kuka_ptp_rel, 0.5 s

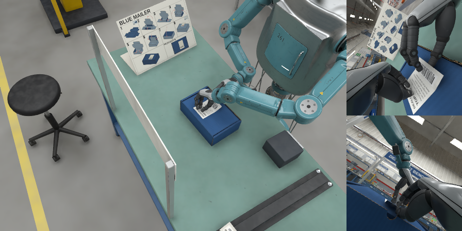R joints 31 21 -82 101 -67 -70 106, 469 -6 98, 81 21 -55, 57 -4 82, 18, tips 15 30 124, 21 63 126, 4 63 125. L joints 71 19 -80 77 72 -46 -36, 555 -3 94, 31 3 -95, -11 99 0, 6, tips 15 -37 125, 21 -57 125, 4 -57 125. Torso joints 352. Base. Camera 1031 591 1135, -27 -49 -83, -88 48 0

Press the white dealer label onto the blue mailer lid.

R: GRIP(28.5)
R: SET_thumb({thumb_x -0.1, thumb_y -1.3, thumb_z 0.1})
L: PTP_REL {A1 -1.25, A2 2.66, A3 -0.72, A4 8.06, A5 -5.73, A6 -0.47, A7 7.40}
L: GRIP(6.0)
L: SET_index({index_x -0.2, index_y 2.0, index_z -0.6})
